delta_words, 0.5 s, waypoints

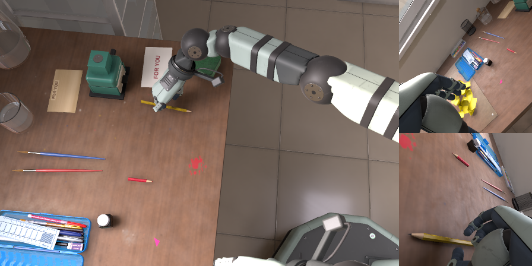R -93 876 404, -6 100 8, -76 1 -65, 12, tips 14 22 91, 14 57 92, 5 36 63, -9 34 55. L 67 619 -4, 0 100 0, 99 0 -12, 81, tips 13 10 103, 18 -89 104, 3 -89 105, -11 -90 102. Camera 896, -2 94 34, 100 2 0

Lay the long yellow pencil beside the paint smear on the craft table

R left 3 down 7 near 4 tipaway 0 close 1t500500500i500500500m499500500r500500499 L right 0 tipaway 0
